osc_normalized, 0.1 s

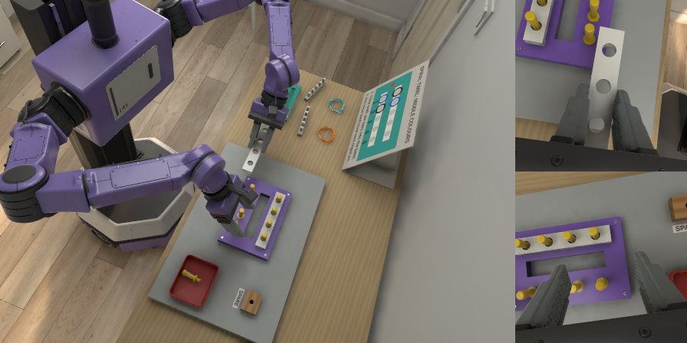R 596 -156 138, 49 11 -86, 24 -97 1, 69. L 505 60 117, 12 -53 -84, -98 -21 0, 27. Base. Camera 745 -526 1057, -18 47 -86, 83 54 12

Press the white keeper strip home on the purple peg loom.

[0.066, -0.114, 0.046, 0.000, 0.000, 0.000, -0.83, 0.048, -0.129, 0.003, 0.000, 0.000, 0.000, 0.68, 0.000, 0.000, 0.000]
